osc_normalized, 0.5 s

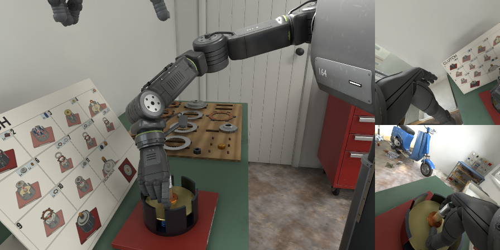R 504 89 60, -19 0 -98, 0 100 0, 26, tips 13 13 90, 13 66 91, 5 37 61, -9 34 52, -19 34 47. L 538 224 420, 0 0 -100, -100 0 0, 81, tips 13 10 103, 18 -89 104, 3 -90 105, -11 -90 102, -24 -88 86. Base. Camera 477 526 410, -4 -92 -38, -100 5 -3

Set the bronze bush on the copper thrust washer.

[-0.001, -0.004, 0.368, 0.000, 0.000, 0.000, 0.36, 0.000, 0.000, 0.000, 0.000, 0.000, 0.000, 0.000, -0.004, 0.006, 0.000, 0.000, 0.009, 0.001, 0.000, 0.006, 0.000, 0.000, 0.000, 0.000, 0.000, 0.000, -1.00, 0.000, 0.000, 0.000, 0.000, 0.000, 0.000, 0.000, 0.000, 0.000, 0.000, 0.000, 0.000, 0.000, 0.000, 0.000, 0.000, 0.000, 0.000]
